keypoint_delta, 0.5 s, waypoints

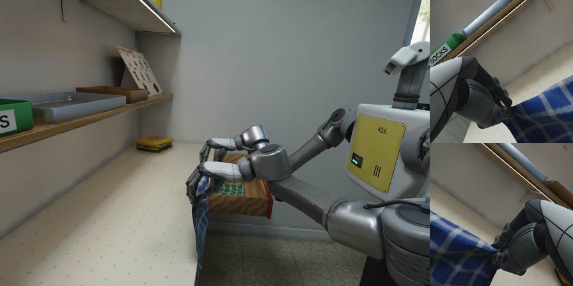R -18 331 888, -49 87 2, -87 -49 3, 0, tips 16 36 134, 25 51 135, 7 53 136, -12 52 131. L -32 318 599, -49 87 3, 87 49 -3, 0, tips 17 -41 134, 25 -56 136, 6 -55 135, -11 -52 131. Base. Camera 1313, 2 26 97, 100 -7 0

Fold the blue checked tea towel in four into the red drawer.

R452509501512505498511507498t501512497i498494497m499494498r500500500 L451512500510505499509507499t501489496i498508497m500503498r500499500 B500500500
